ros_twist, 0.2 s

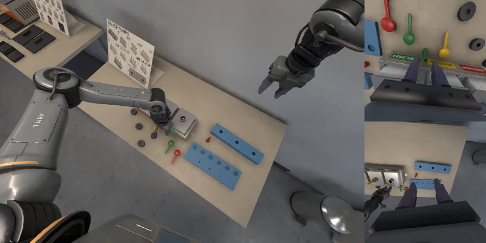R 570 -180 459, 1 0 -100, -2 -100 0, 46. L 421 193 114, 0 0 -100, 25 97 0, 34. Base. Head 19 69. Camera 213 18 869, 34 12 -93, 32 -95 0

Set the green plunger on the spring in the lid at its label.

right_twist: {linear: {x: 0.000, y: 0.000, z: 0.000}, angular: {x: 0.00, y: 0.00, z: 0.00}}
right_gripper: {position: 0.046}
left_twist: {linear: {x: 0.001, y: 0.001, z: -0.060}, angular: {x: -0.01, y: 0.04, z: 0.00}}
left_gripper: {position: 0.027}
cmd_vel: {linear: {x: 0.000, y: 0.000}, angular: {z: 0.00}}
head: {pan: 0.00, tilt: 0.00}
